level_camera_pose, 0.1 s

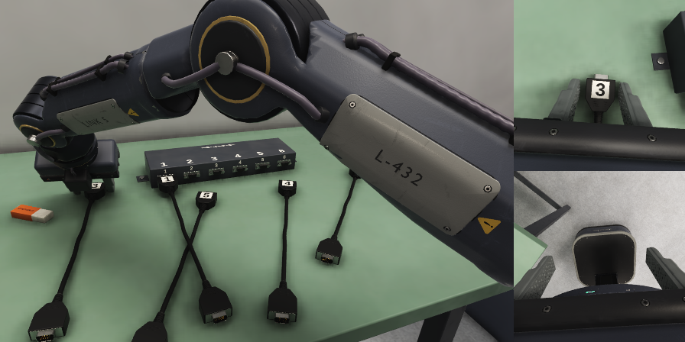R 615 123 427, 0 100 0, 92 0 -40, 110. L -275 328 584, -12 80 59, 98 0 21, 46. Camera 346, 2 44 90, 100 -5 0
R654531357500600500592500460110 L431582396488580559598500521046

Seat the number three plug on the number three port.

L431582396488580559598500521022
